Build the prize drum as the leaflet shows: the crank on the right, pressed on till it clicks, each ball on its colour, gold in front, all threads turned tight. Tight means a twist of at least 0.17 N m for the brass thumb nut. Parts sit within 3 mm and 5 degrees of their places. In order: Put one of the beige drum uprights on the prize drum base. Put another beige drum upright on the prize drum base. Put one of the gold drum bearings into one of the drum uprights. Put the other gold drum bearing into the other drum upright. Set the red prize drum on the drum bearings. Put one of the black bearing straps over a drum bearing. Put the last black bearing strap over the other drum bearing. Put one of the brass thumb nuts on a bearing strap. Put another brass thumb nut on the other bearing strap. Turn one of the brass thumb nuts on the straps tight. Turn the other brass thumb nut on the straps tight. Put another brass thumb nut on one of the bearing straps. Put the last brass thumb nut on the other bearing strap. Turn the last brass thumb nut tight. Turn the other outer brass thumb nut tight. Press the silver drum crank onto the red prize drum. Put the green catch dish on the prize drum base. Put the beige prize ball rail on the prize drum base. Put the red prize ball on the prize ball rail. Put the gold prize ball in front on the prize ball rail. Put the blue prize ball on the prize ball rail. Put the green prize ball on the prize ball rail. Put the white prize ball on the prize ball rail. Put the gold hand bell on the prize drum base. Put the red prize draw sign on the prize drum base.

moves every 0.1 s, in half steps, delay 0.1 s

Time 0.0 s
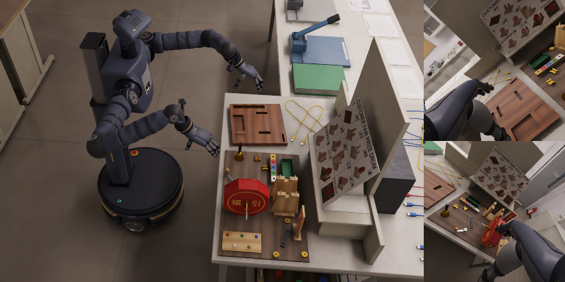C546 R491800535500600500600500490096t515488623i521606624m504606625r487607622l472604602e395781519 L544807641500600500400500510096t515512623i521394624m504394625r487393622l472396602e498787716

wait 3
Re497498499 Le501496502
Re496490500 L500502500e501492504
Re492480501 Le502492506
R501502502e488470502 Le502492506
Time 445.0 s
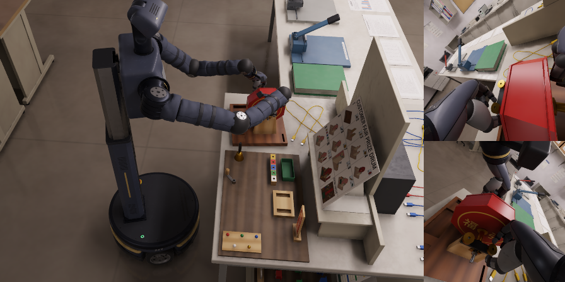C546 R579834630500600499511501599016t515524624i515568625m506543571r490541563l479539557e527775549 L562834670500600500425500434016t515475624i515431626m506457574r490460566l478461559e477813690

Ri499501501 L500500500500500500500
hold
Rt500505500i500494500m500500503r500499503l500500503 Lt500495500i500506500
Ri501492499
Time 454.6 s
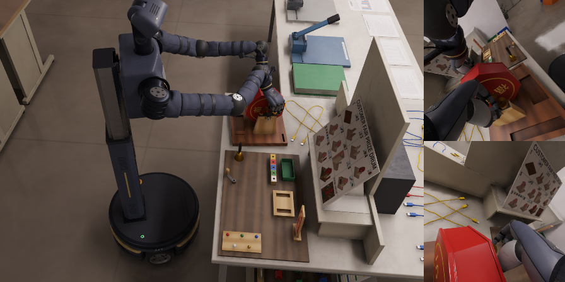C546 R579834630500600499578499438010t515529624i515563625m506545563r490543556l478542551e524775574 L563834667501600499485501599000t515466624i516446625m506456573r490459564l478461559e486795703

R500500500500418500500t500497500i500503500e520488409 L500502500503416501500i499489499
R499498498500396500500t500496500 L497498499502394499500i500500501e431548532
R497498497501392502500i500502500 L497498497500392500500i500505502e442556504
R499500498501394502500 L500500500500394500500i500507501
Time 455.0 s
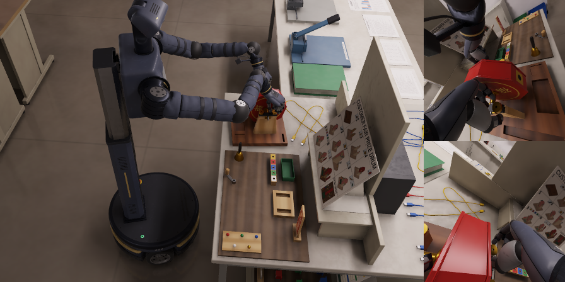C546 R580834631500600499599500484015t515526624i515566625m506545563r490543556l478542551e527773559 L562834668499600500438499579020t515475624i515423624m506457574r490460566l479461560e476802708

R500502500501396502500i500502500m500499505r500500503l501498503 L503500501502396499500i500506500e475544473
R500500500503404501500m500498507r500499504l501497504e500482447 L503500501502406499500
R502498499503420501500m500498507r500498507l500499504 L501500502502420499500
R502498499502432499500m500498504l500499502 L501500502503428501500i500501500
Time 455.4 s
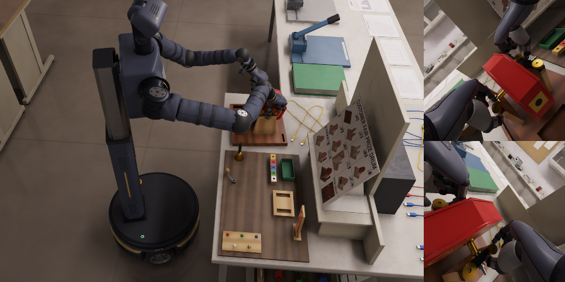C546 R579834631500600499582501558017t515524624i515568625m506544567r490542559l478540553e528770544 L563834667499600499401499514017t515475624i515430625m506457574r490460566l479461560e470811703

R501500502502434499500m500499503r500501503l500500502 L500500500503432501500
R502500499501434502500m500500502r500500502 L500500500503434501500
R500500500501434502500t500501500m500500502r500500502l501500502 L500502500503434501500
R498500501500434500500m500501502 L500500500503434501500e530498455
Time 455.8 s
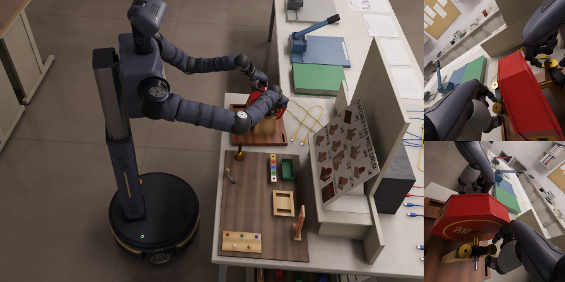C546 R579834631500600499543501590016t515524624i515569625m507542571r490541564l478540556e527772543 L563834668500600499407499462017t515475624i515430625m506457574r490460566l479461560e473815694

R498500501502452499500r500500502l501500502 L500500500503454501500
L500500500503480501500
R500500500500496500500m500501501l500500502 L498500501501496502500
R498498501 L498498501
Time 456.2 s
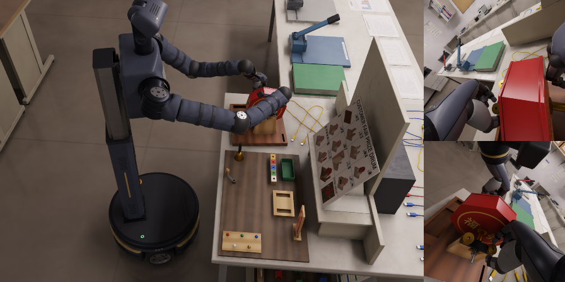C546 R579834631500600500511500599016t515525624i515569625m507543573r490541566l479539558e527775548 L563834668500600500425500434017t515475624i515430625m506457574r490460566l479461560e477815687

hold
hold
Rt500504500i500496500 Lt500495500i500505500
hold
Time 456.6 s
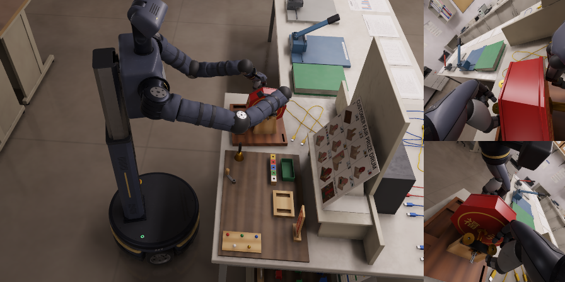C546 R579834631500600500510500599015t515526624i515568625m507544574r490541566l478539560e527775549 L563834668500600500425499434015t515475624i515431625m506457574r490460566l479461560e477815687

R500500500499502498500t500504500i500495500 L498500501t500495500i500505500
Rt500499500i500495500 L499500503500502500500t500501500i500505500
Rt500498500i500498500 Li500503500
R501500502500506500500t500505499i500496499r500500499 L501500502500506500500t500494499i500504499m500499499l500500499
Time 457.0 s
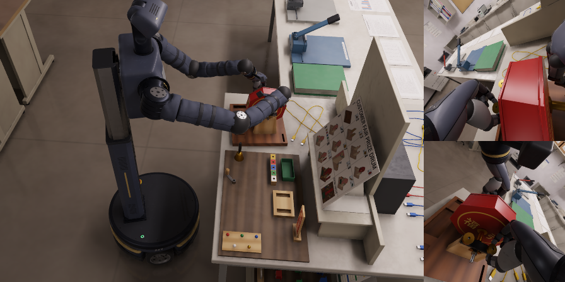C546 R579834631501600500511500599012t515527624i515564626m507544574r490541566l478539560e527775548 L562834668499600500424499435012t515473625i515436626m506457574r490460566l479461560e477815687

R502500499498530501500t501511498i501492497m500500497r500500497l501500498 L500500500500528500500t501487497i501507498m500500497r500500497l500500498e490496529
R501500497498554501500 L499500498500554500500l501500497
R502500499502564499500i501492498m500500497r500500497l501500497e504468471 L502500499500566500500t500488497i501508498m500500497r500500497
R500500500502566499500m500500497r500500497e501484480 L502500499499568498500t500487497i501510497m500500497r500500497l501499497
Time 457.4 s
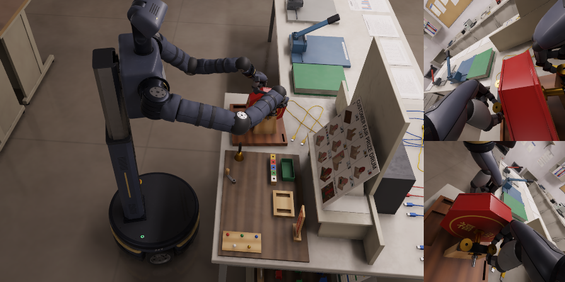C546 R579834630500600499538501592010t515528624i515563625m507544571r490541564l479540558e527773545 L562834668499600501409499458010t516471624i515437625m506457572r490460563l479461557e475814693

R500500500500568500500t501510498i502491498m500500497l501500498e497508491 L502500499497566499500t500487496m500500497
R502500499500572500500t501511497i502490497m500500497r500500497l500500498 L501500497498570501500i502511496m500500497r500500497l500500498
R502500499500580500500t502512497i502488496m500500497l500500498 L501500497498580501500m500500497r500500497l500500498
R500500500500586500500t502513497m500500497r500501497l500500498 L499500498498586501500t500489497i501509497m500500497l500500498
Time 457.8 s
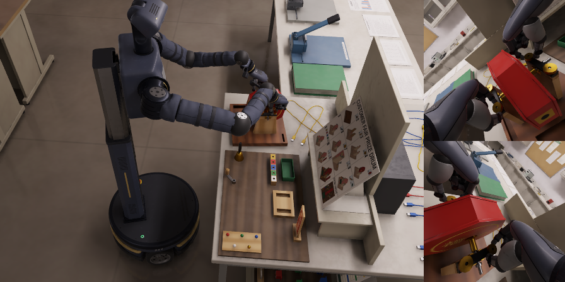C546 R579834630500600499580501561010t515529624i516563625m507544568r490540561l479540555e527772543 L563834667499600501401499510009t515471624i515437625m506456568r490460560l479461555e471811703

R500500500500590500500m500500497r500501497l500501498 L500500500498590501500t501489497i502510497m500500497r500499497l500499498
R500500500499594498500m500500497l500501498 L500500500498592501500
R500500500499596498500r500501498l500501498e496506582 L497500499497592499500t501489497i502511497m500499498l500499499
R499500498500594500500 L497498497497594499500
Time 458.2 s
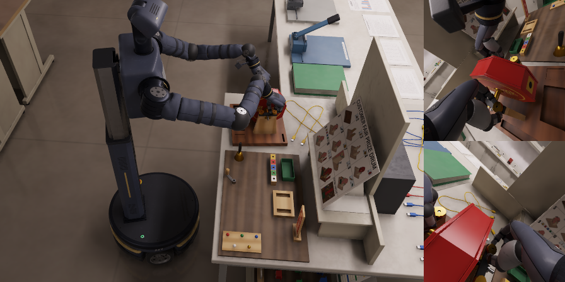C546 R579834630500600500600500496010t515529625i516563625m507544564r490541558l478541552e527775553 L563834668499600501429499571008t515470624i516436625m506456565r490459557l479460552e474804709

R499500498498594501500t502513496m500501499r500501499l500501499 L497498499498594501500m500499498r500499499l500499499
R499500498498580501500 L499498498498580501500
R497500499498544501500 L499498498500544500500
R497498497498514501500 L497498499t500491498i501510497r499499499
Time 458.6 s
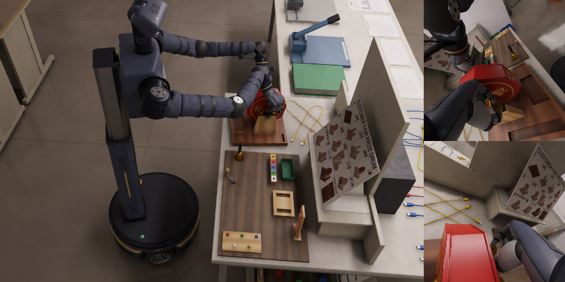C546 R580834630501600500580500439010t514528624i516562625m507545563r490542556l478542551e524777572 L563834667499600500484500599009t515470624i515436625m506455563r490458556l478459551e485795703

Lt500495499i501506498
Lt500494499i501508498
Lt501492498i501509498
Lt502491497i502510497
R497498499 Lt501495498i501507498
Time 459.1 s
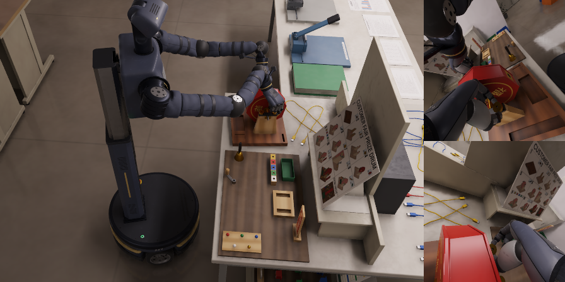C546 R579834630500600500578500437010t515528624i516562625m507545563r490542556l478542551e524777574 L563834667499600500486500599009t514470624i515436625m506455562r490457556l478458551e486794703

R496496500 Lt501494499i501508498m500500501
Lt501492499i501509498
Lt501496500i501505499
Lt501496499m500500501r500500501l501500501
Rt502511497i501490497r500501499 Ll500500501
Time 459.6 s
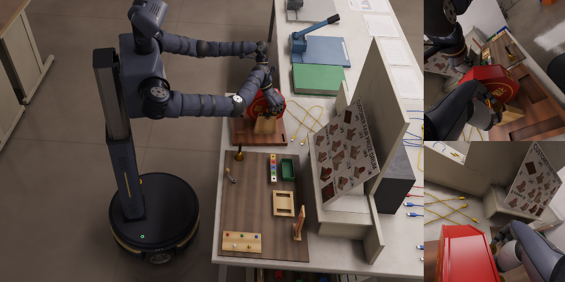C546 R579834630500600500578500437010t515529624i516563625m507545563r490542556l478542551e524777574 L563834667499600500486500599010t515470624i515436625m506455563r490458556l478458552e486794703

Rt501505499i500496499 Lt500498499i500502499
R498498501500498500500t500499500i500501500r500499500 L497498499500498500500t500501500i500499500m500500499r500500499l500500499
R500498500500462500500t499498500i500502500r500499501e513492459 L498500501500468500500t500502500i500498500l500500499
R500498500500416500500t500497500i501502500 L498500501500430500500t500503500i500497500
R497498499501392502500t500497500i500502500 L497500499500410500500t501503500i500497500
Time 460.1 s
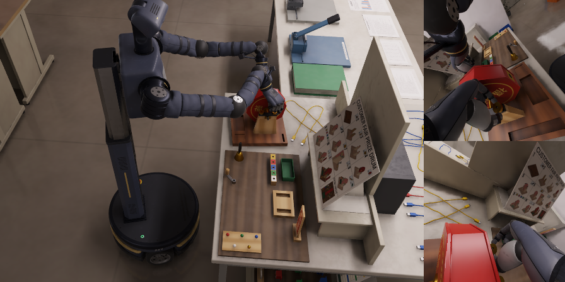C546 R579834630500600500585499447012t515528624i516565625m507545563r490542556l478542551e525776570 L563834667499600500476499597012t514472624i515434625m506455563r490458556l478458551e484796704

R497500499501386502500i500502500m500499502r500500501l500499501e510488396 L499498498501410497500m500500502r500500501l501500501
R499500498500390500500 L501498497499440498500m500501506r500501504l501502503
R500500500500396500500m500499503r500499502l501499502e501478429 L502500499497476499500m500502507r500501503l500501503
R501500502503408501500i500501500m500499506l501498503 L503502501500494500500m500501507r500501506l501502505
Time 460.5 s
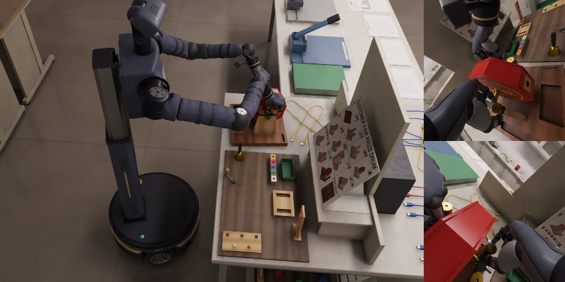C546 R579834630500600499596500526016t515525624i516567625m507544564r490542557l478541552e527774549 L562834667500600500426500567016t515475624i515431625m506456565r490458557l478459552e473803710

R500500500503422501500m499500506r500499506l501499505 Lm500500505l500500503
R500500500503430501500i499501500m499500506 Lm500499504r500500504l500500503
R500498500503432501500m500500502l500500503 Lm500500502r500500502l500500502
R500500500500434500500m500500502r500500502l500500502 Lm500500502r500500502
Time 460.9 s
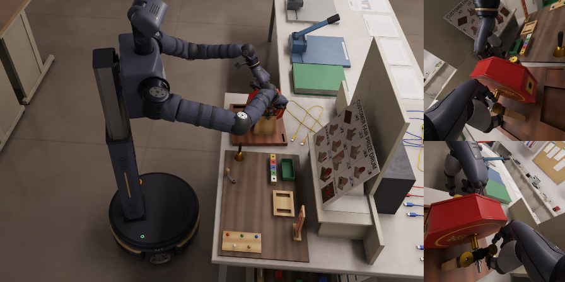C546 R579834631500600499563501578016t515525624i516568625m506543571r490541563l479539557e527771542 L563834667500600500424500565016t515475624i515431625m506457572r490459563l478460557e473803710

R500500500500434500500m500500502r500500502l500500502 Lr500500502l501500501
R500500500502434499500 Lm500499501l501500501
R498500501502452499500m500500502
R498500501500480500500r500500501 Lr500501501
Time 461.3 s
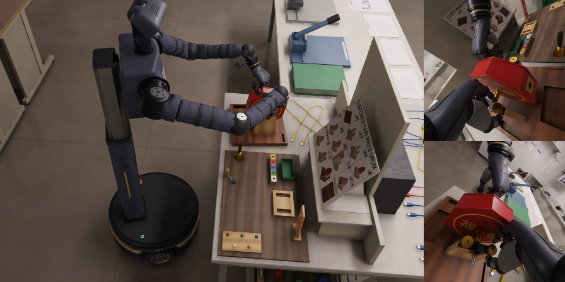C546 R579834630500600499518500598016t515525624i515569625m506543573r490541565l478539559e527776547 L563834667500600500424500565016t515475624i515431625m506457574r490459565l479460559e473803710

R499500498500496500500 Ll500500501
hold
Rt500501500i500499500 Lt500499500i500501500
Rt500504500i500496500 Lt500496500i500505500
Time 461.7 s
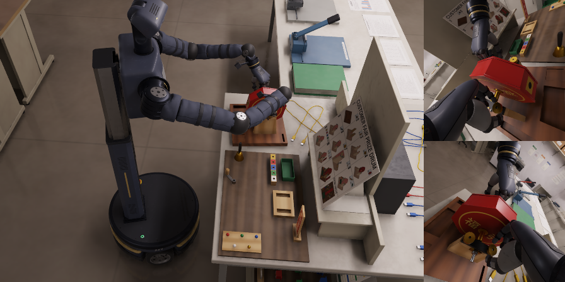C546 R579834630500600500509500600016t515525624i515569625m506543574r490541566l478539559e527776548 L563834667500600500424500565016t515475624i515431625m506456574r490460566l479461560e473803710

L497500499
Rt500504500i500495500 L497500499500502500500t500496500i500505500
R499500498500502500500t500499500i500495500 Lt500501500i500505500
Ri501495500 L499500498t501499500i500502500
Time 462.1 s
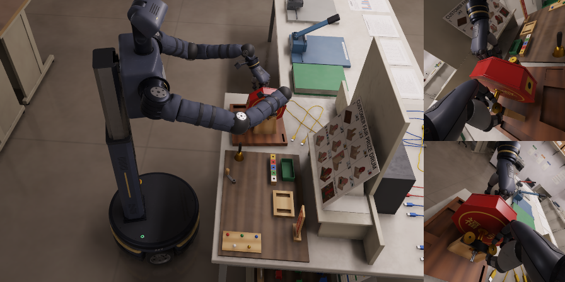C546 R579834630500600500509500600012t515527624i515565625m506543574r490541566l478539559e527776548 L562834667500600500424500566012t514472624i515435626m506456574r490460566l479461560e473803710

Rt500504499i500496499 L499500498500502500500t501492498i501508498m500500498r500499498l500500499
R500500500500520500500t500508499i501494498m500500497r500500497l501500498e503486484 L498500501500520500500t502485496i502512495m500500497r500500497l501500497
R502500499498544501500 L498500501500544500500i502513495m500500497r500500497
R502498499500558500500t501508498i501493498m500500497l501500497 L500498500500558500500t501489498i501510497m500500497r500500497l501499497
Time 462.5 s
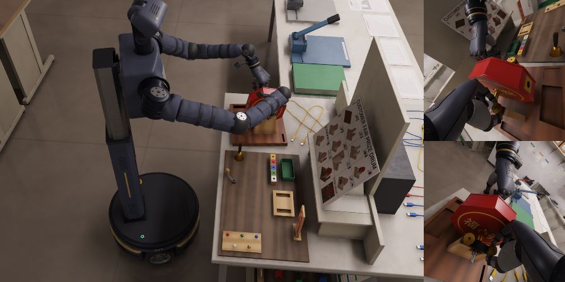C546 R579834631500600500515500599011t515527624i515563625m506543574r490541565l479539559e527775547 L562834667500600500429500570010t515471624i515437625m506456573r490460565l479461559e474803710

R502498499502562499500m500500497r500500497 L500498500500562500500t500494499i501508499m500500497r500500497l501500498
R500498500500564500500t502508498i501493498m500500497l500500498 L500498500500564500500m500500497r500500497l500500498
R500498500500564500500t502507499m500500497r499500497l500500498 L499498498500564500500t499494498i501508498m500500497r500500497l500500498
R500498500502546499500t502508499i501492498m500500497r499500497l500500498 L500498500498544501500m500500497l500500498
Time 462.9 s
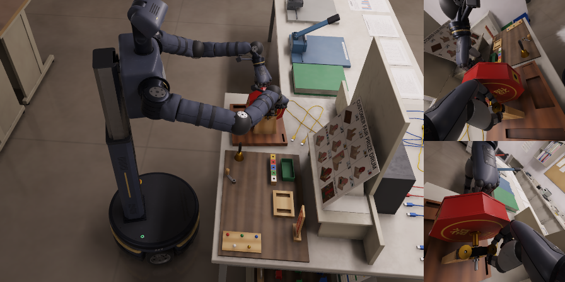C546 R579834630500600499557501582009t514529624i515563625m507543570r491540562l479539556e528770542 L562834667500600500468500595009t516470624i515436626m507456569r490460561l479460555e482797706

Rt503507499i501493498m500500497l500501498 L500498500500518500500
R500498500500504500500m500500497r500501498l500501498 Lm500500497r500499498l500499498
Rm500501498
Rt502507498l500501499
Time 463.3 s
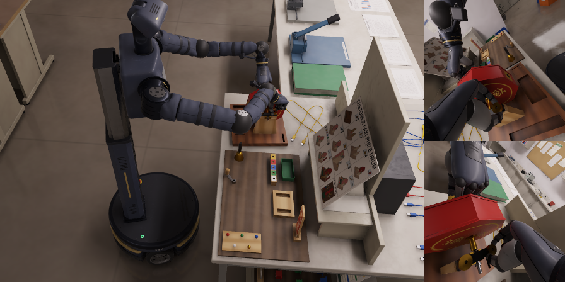C546 R579834630500600500573500569010t515529625i516563625m507543566r490541559l478540553e528769542 L562834667500600500488500599010t516471624i515437625m507456566r490460559l479460553e486794703

Rm500501499r500501499 Lt498493498r500498499
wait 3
Rt501505499i500496499 Lt499495499i501505499
R498500501500496500500t500501500i500499500 L500498500500494500500t500499500i500501500
R498500501500474500500t500499500i500501500e502490499 L500498500500462500500t500501500i500499500
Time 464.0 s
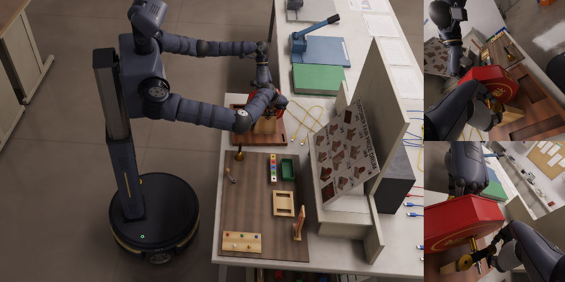C546 R579834630500600500573500569010t515528624i516562625m507545564r490542557l478541552e528769542 L562834667500600500487500599010t515471624i515437625m507456564r490458557l478459552e486794703

R497500499500450500500t500498500i500502500 L500498500500426500500t500502500i500498500
R497498499500440500500t500496500i500503500 L498500501500410500500t501503500i500497500
R498500501500438500500 L498500501500408500500t501503500i500497500e446552505
R500500500500442500500t500499500i500502500m500500501 L500500500500414500500t501501500i500497500m500500501
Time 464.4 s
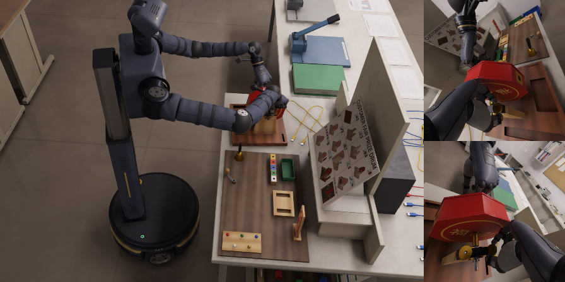C546 R579834630500600500548500588014t515526624i516565625m507545564r490542557l478541552e528769542 L562834667499600500444499583014t515474624i515434626m507456564r490458557l478459552e477800709

R499500498500464500500i500502500m500499505r500500502l500499503 L502500499499448498500m500500502r500502503l500501502
R500500500500486500500m500499507r500497504 Lm500500506r500503504l500502505
Rm500498505r500499506l500500503 L500500500500498500500m500501507r500502506
Rm500499504l501499504 Lm500500506r500500505l500500503
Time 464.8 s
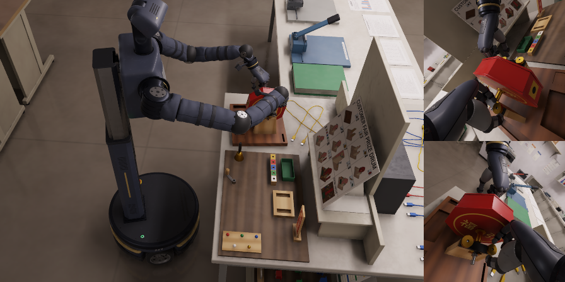C546 R579834630500600500522500598016t515525624i516568626m507544569r490541560l478540554e527773546 L563834667500600500416500554016t516475624i515431626m507456567r490459560l478460554e472806708

Rm500500502r500501503 Lm500501503l500500503
Rm499500502r500500502l501499503 Lm499500502r500500502l501500502
Rm499501502r500500502 Lr500500502
R500500500 Lm500499501l501500501
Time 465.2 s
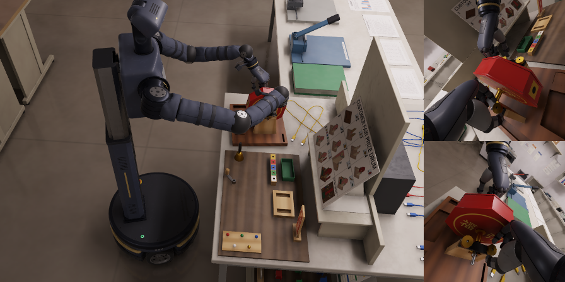C546 R579834631500600500522500598016t515525624i516568626m506543573r490540565l479539559e527773546 L563834667500600500416500554016t516475624i515431626m506457573r490460565l479461559e472806708

R500502500i499500500r500500501 L499502498l500500501
Lm500500501
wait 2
R499500498500502500500t500506500i500494500 Lt500496500i500506499
L497500499
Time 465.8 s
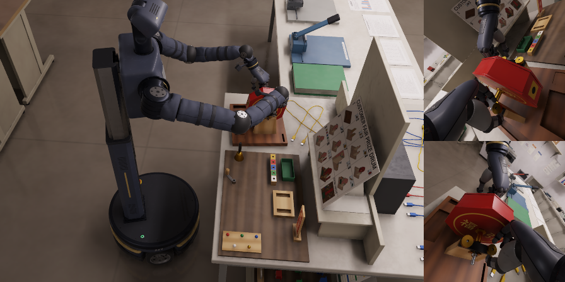C546 R579834631500600500522500598016t515525624i515569626m506543574r490540566l479539559e527773546 L563834667500600500416500554016t516475624i515431626m506457574r490460566l479461560e472807707

Ri500494500 Lt499496500i500506500
R499498498t501500500i501494500 L499498498500502500500t500501500i500504500
Rt501505499i501494499 Lt500497499i500502499
R500500500500506500500t501511497i502489496m500500498r500500498l500500498 L500500500500506500500t501491498i501507498m500500498r500500498l500500498
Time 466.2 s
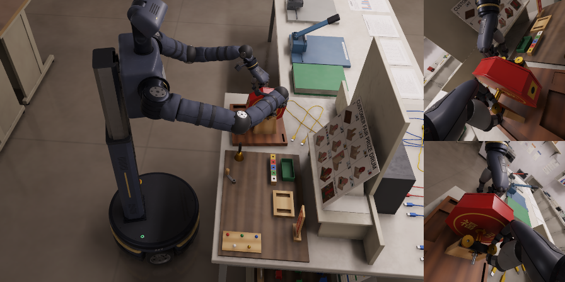C546 R579834630500600500523500597011t515528625i515564626m506543574r490540566l479539559e527773545 L562834667500600500416500555011t515473625i515436626m506457574r490460566l479461560e471807708

R500500500500528500500t501517495i502484494m500500497r500500497 L498500501500526500500t502484496i502512496m500500497r500500497l501500497
R500498500500550500500t502517495l501500497 L501498502500548500500t502484496i502513496m500500497
R502498499500560500500t502518495m500500497r500500497e506464487 L501498502500560500500t501484495i502514495m500500497r500500497l501499497
R502498499500562500500t503517495i503484495m500500497r500500497l501501498 L500498500500564500500i502515495m500500497r500500497
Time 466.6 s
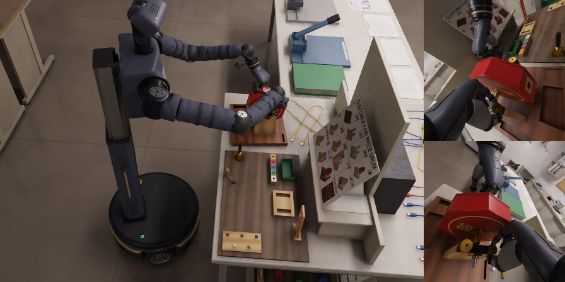C546 R579834630500600499542501591009t514529624i515562625m506544571r490540563l479539557e528770543 L562834667500600500429500570009t516470624i516437625m506457572r491460563l479461557e474804708

R500498500500564500500m500500497l500500498 L500498500500564500500t499485496m500500497l500500498
R500498500502562499500m500500497r500500497l500500498 L500498500500560500500m500500497r499500497l500500498
R500498500502538499500 L500498500500536500500
R500498500500514500500m500500497r500501497l500501498 L499498498500512500500m500500497r500499497l500499498
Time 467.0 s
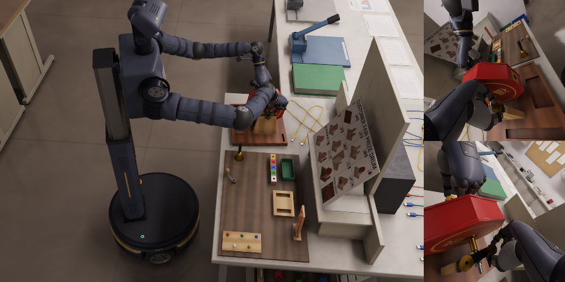C546 R579834630500600500578500562009t514529624i516562626m506544568r490540560l479540554e529765543 L562834667500600500469500595008t517470624i515437625m506456568r490460560l479460554e482798705

L499498498
Rm500500497l500501498 Lt499485495m500500497r500499498l500499498
Rt504517495r499501498
hold
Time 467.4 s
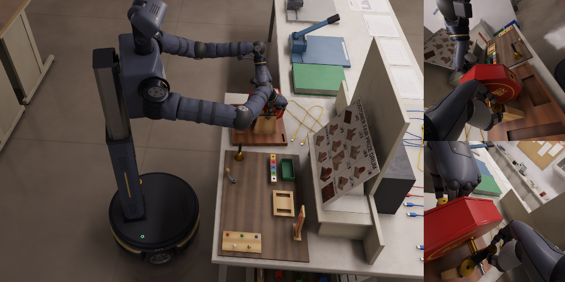C546 R579834630500600500582500557009t514529624i516562626m506544564r490541558l479541552e529765544 L562834667500600500474500597008t516470624i515437625m506456565r490459557l479459552e483798704

Rm500501499l500501499 Lm500499498r500499499l500499499
hold
Rr500502499
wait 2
Rt502509498i500492498r500499500 Lt499492498i501508498
R500498500500496500500t499500500i500499500 L502498499500494500500t500499500i500501500
R500498500500474500500t500498500i500501500 L502498499500460500500t500501500i500498500
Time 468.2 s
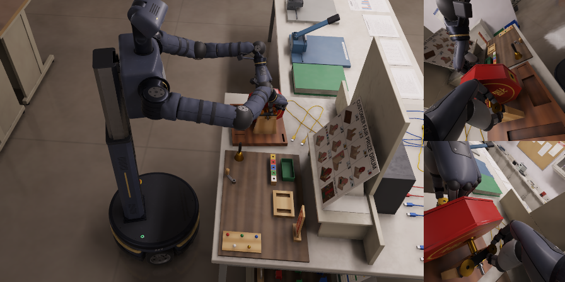C546 R579834630500600500582500557010t514529624i516562626m506545563r490543556l478542551e529765544 L562834667500600500474500596009t516470624i515437625m506455562r490458556l478458551e483798704

R499500498500448500500t500498500i500503500e502488493 L500498500500424500500t500502500i500497500
R497500499500438500500t500497500i500504500 L498500501502408499500t500503500i500497500
R498498501500438500500t501496500i500505500m500500502r500499502l500499501 L498500501500408500500i500498500e456536508
R498500501500442500500t501498500m500501504r500499504l501497503 L500500500500418500500m500500501r500500501
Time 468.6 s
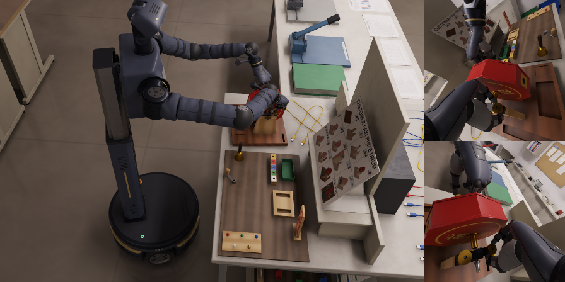C546 R579834630500600500559500580014t513526625i516565626m506545563r490542556l478542551e529764543 L563834667500600501432499573014t516474625i515434625m506455562r490458556l478458551e475803708

R500502500502464499500i499502500m500500506l500499504 L502500499500450500500i500498500m500501505r500502503l500501501
Rm500500506r500499506l500499503 Lt499500500m500502507r500502506l501502505
Rl500501504 L500502500500498500500m500502508l500502504
Rr500500504l501499504 L498500501m500500505l501502506
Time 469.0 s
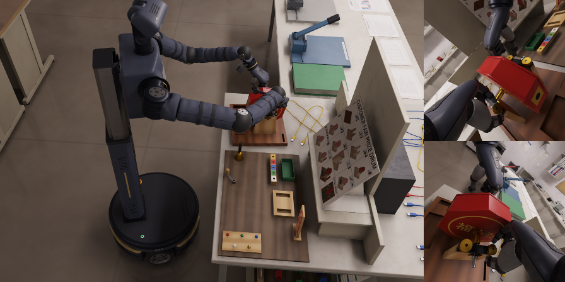C546 R579834630500600500536500593018t514524625i515569626m506545570r490540562l478540555e528769544 L563834667500600500409500542016t516475625i515432625m507457568r490460560l479460554e471808707

Ri500500499m500500502r500500502l501499504 Lm500499504r500500502
Rr500500502 Lm500500502r500500502l500500504
Rm500500502r500500502 Lm500500502r500500502l500500502
L498502501r500500502
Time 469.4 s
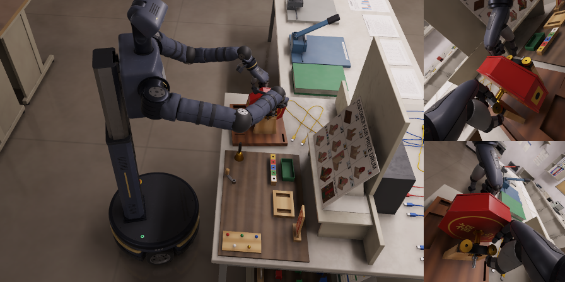C546 R579834631500600500536500593018t514524625i515569625m506545572r490540565l479539559e528769544 L563834667500600500409500542016t515475625i515431625m507457573r490460563l479461558e471808707

Rm500499501 Lm500499501r500500502
Rm500499501
hold
Rt501502500m500500501 Lt500498500
Rt501506500i500496500m500500501 Lt500494500i500505500
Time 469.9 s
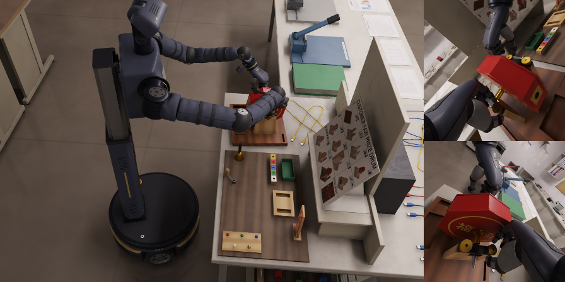C546 R579834631500600500536500593017t514524625i515569625m506544574r490540566l479539559e528769544 L562834667500600500409500542016t515475625i515431625m507457574r490460566l479461559e471808707

R499498498498500501500
R499498498498502501500t500501500 L499500498500502500500t500495500i500505500
Ri500496500 Lt499500500i500505500
Ri500496500 Lt500496499i500503499
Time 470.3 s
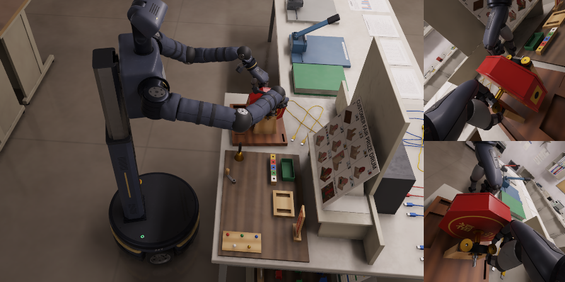C546 R579834630500600499536501593013t515527625i516566625m506544574r490540566l479539559e528768544 L562834667500600500410500543010t515471625i515435626m507457574r490460566l479461559e471808707

R500500500i500498500 Lt500490497i501509497m500500498r500499498l500500499
R500500500500518500500t500507499i500496499m500500499r500500499 L500500500500518500500t501483495i502513495m500500497r500500497l501500497
R500500500500542500500t501511497i501493497m500500497r500500497l500500497 L500500500500542500500t502482494i503515495m500500497
R500500500500556500500t501509498i501495498l501500497e503478497 L501498502500556500500m500500497r500500497l501499497
R500500500500562500500t502509498i501493498m500500497r500500497e499494498 L501498502500562500500t501484495m500500497r500500497l501500497
